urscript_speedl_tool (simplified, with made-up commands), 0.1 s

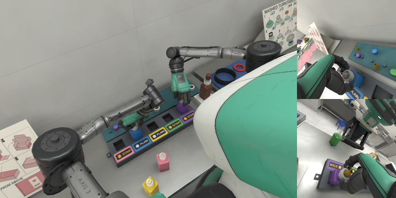R 104 648 566, -2 100 -1, 22 -1 -98, 41, tips 15 19 124, 24 74 125, 6 75 125, -10 40 66, -22 39 59. L -128 648 432, 1 100 1, 100 -1 -3, 42, tips 15 -18 124, 24 -75 125, 6 -75 126, -10 -40 66, -21 -39 60. Base. Camera 776, -7 74 66, 100 10 0

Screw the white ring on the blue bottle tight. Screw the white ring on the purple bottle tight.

right: speedl(in_tool([0.000, 0.000, 0.000, 0.00, 0.00, 0.00]), a=5)
right: rq_move(169)
right: set_thumb([0.000, 0.000, 0.000])
right: set_index([0.000, 0.000, 0.000])
right: set_middle([0.000, 0.000, 0.000])
right: set_ring([0.000, 0.000, 0.000])
right: set_little([0.000, 0.000, 0.000])
left: speedl(in_tool([0.000, 0.000, 0.000, 0.00, 0.00, 0.00]), a=5)
left: rq_move(170)
left: set_thumb([0.000, 0.000, 0.000])
left: set_index([0.000, 0.000, 0.000])
left: set_middle([0.000, 0.000, 0.000])
left: set_ring([0.000, 0.000, 0.000])
left: set_little([0.000, 0.000, 0.000])
set_base([0.000, 0.000, 0.00])
